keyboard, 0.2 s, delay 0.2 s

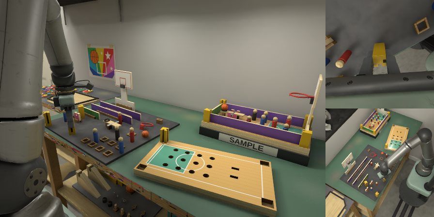R -360 316 720, 0 100 0, 41 0 -91, 23. Base. Camera 1221, 0 33 94, 100 -1 0

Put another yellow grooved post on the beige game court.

> d2 r20 s2 q1 x23
